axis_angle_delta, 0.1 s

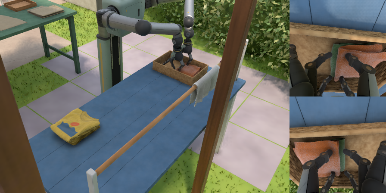R 534 25 839, 3 10 -99, -100 1 -3, 27, tips 0 -23 145, 23 103 129, 0 22 147, -23 101 131. L 533 137 836, 3 -10 -99, 100 0 3, 34, tips 0 29 145, 23 -102 130, 0 -23 147, -23 -102 129. Base. Camera 1360 -1542 1908, -46 65 -61, 80 60 3

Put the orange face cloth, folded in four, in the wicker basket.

right position: -0.3 0.0 0.1; rotation: 0.21 0.98 -0.01 1.5; gripper: 3.1; thumb: 0.0 -0.3 0.0; index: 0.0 0.0 0.0; middle: 0.0 0.2 0.0; ring: 0.0 0.3 -0.3
left position: -0.2 0.0 0.1; rotation: -0.03 1.00 -0.01 2.0; gripper: 4.2; thumb: 0.0 0.5 0.0; index: 0.0 0.0 0.0; middle: 0.0 -0.5 0.0; ring: 0.0 0.0 0.0
base: 0.0 0.0 0.0
